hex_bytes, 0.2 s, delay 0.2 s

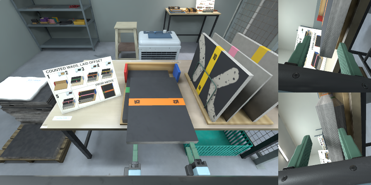R 245 590 220, -1 0 100, -1 100 0, 50. L -17 588 210, 0 0 100, 0 100 0, 50. Base. Head 0 45. Camera 674, 0 70 71, 100 0 0

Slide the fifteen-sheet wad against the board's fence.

7FE7F08018008008008C27FF7F77FB8008008008BC800800800800800
